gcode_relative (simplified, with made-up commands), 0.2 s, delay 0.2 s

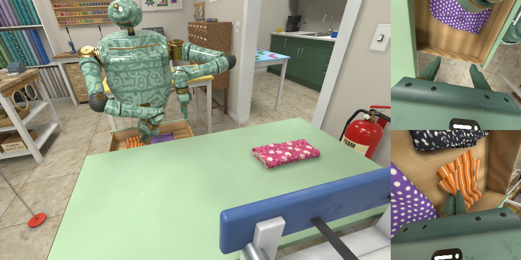R 305 -54 721, -14 -58 -80, -1 -81 59, 4. L 338 207 874, 1 0 -100, -100 0 -1, 70. Base. Camera 1294 47 1338, -84 19 -51, 25 97 -5

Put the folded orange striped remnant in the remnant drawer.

T1 G91 G1 X-0.3 Y-0.5 Z0.3 A0.0 B0.0 C0.0 S5.9
